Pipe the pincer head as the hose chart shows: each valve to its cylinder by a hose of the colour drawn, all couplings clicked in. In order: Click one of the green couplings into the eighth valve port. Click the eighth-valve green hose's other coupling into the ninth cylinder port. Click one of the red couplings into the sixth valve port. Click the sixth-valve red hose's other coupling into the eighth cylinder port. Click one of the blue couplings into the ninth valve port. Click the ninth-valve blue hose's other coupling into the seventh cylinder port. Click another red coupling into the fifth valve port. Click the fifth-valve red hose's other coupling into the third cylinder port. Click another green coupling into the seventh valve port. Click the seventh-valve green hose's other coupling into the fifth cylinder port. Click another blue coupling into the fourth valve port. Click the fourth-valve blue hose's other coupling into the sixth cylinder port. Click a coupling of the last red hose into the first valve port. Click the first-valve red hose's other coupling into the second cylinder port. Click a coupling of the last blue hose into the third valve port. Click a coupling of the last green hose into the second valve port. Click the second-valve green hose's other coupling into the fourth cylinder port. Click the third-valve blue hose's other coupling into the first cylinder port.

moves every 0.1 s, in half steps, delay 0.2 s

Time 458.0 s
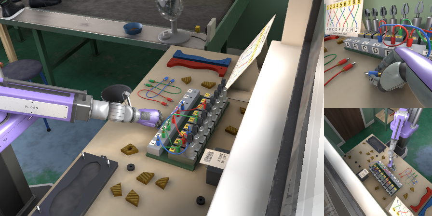C538 R481740545523570567597492475000t520539621i516564622m506535585r492531576l483532568e419702513

Rm501498496r500499496l501499496
Rm501499496r500499496l501499496
Rm500499496r500499496l501500496
Rm500499496r500499496l500500496
Rm500499496r500499496
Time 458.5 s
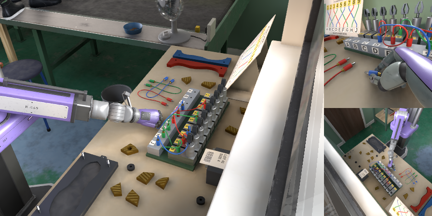C538 R481740545523570567597492475000t521540621i517564623m507532577r492529570l484531560e419702513

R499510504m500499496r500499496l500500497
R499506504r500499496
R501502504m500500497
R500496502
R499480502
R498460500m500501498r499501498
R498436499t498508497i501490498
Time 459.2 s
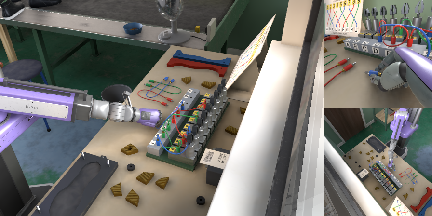C538 R481739546522570568597493476000t519540621i516564622m507531572r493528566l484531557e419700514

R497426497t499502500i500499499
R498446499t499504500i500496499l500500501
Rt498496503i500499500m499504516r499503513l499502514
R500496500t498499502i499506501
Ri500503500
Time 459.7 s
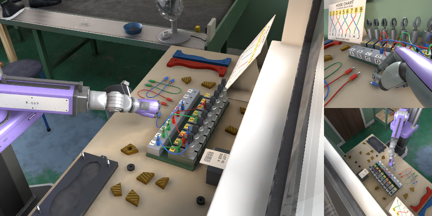C538 R481726546522570568597493475000t516545621i516557621m507533573r492529568l483531559e418690513

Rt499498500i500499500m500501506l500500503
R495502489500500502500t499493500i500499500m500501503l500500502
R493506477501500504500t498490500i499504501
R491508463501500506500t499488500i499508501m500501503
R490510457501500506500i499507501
